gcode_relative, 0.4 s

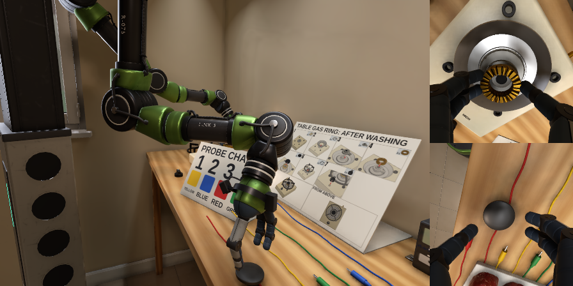R 148 -489 59, 2 0 -100, 100 7 2, 65, tips 0 -41 145, 12 40 146, -12 40 146. L 685 57 120, -1 2 -100, 38 -92 -2, 48, tips 0 33 145, 12 -32 146, -12 -32 146. Base. Camera -200 -732 359, 69 70 -19, 71 -70 1

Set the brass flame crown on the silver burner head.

T1 G91 G1 X0.0 Y0.0 Z0.0 A0.0 B0.0 C0.0 S65.0
T2 G91 G1 X-0.1 Y-1.5 Z-8.3 A0.0 B0.0 C0.0 S33.2
